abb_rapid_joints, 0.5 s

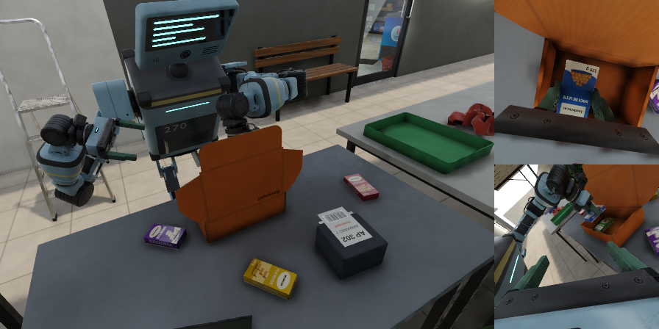R joints 52 38 24 140 -72 85 10, 379 -217 208, 33 90 -28, 83 -42 -37, 110. L joints 135 18 -90 91 -98 88 72, 587 44 109, 31 0 -95, -1 -100 -1, 54. Torso joints 292. Base. Camera 1186 -231 572, -76 35 -54, 45 89 -6
T_ROB_R: MoveAbsJ [52.2,37.9,24.0,139.9,-72.4,85.1,10.2], vmax, fine, tool0;
T_ROB_R: g_MoveTo 110.0;
T_ROB_L: MoveAbsJ [134.7,18.3,-90.0,90.8,-97.5,87.8,72.1], vmax, fine, tool0;
T_ROB_L: g_MoveTo 53.7;
Set_torso [291.6];
Set_base [0.0,0.0,0.0];

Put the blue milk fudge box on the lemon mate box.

T_ROB_R: MoveAbsJ [52.1,37.8,24.0,139.9,-72.4,85.1,10.1], vmax, fine, tool0;
T_ROB_L: MoveAbsJ [133.9,17.7,-90.4,90.3,-98.3,87.0,71.9], vmax, fine, tool0;
T_ROB_L: g_MoveTo 50.8;
Set_base [0.2,0.1,0.0];
